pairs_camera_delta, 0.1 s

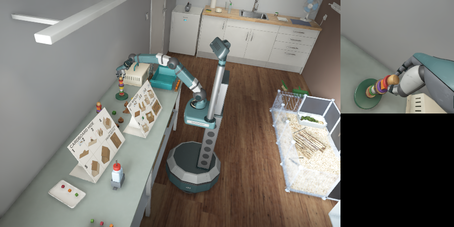R -443 -321 2175, -7 80 60, -95 -25 21, 16, tips 15 25 124, 15 68 126, 7 44 70. Base. Camera 2074, 8 -80 -60

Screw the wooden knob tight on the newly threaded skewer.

position x=+0 y=+0 z=+0 rotation rx=+0.0 ry=+0.1 rz=+0.0 grip=+4 thumb thumb_x=-4 thumb_y=-3 thumb_z=+0 index index_x=+3 index_y=+3 index_z=+0 middle middle_x=+0 middle_y=+0 middle_z=-1 | base forward=+0 left=+0 turn_left=+0.0
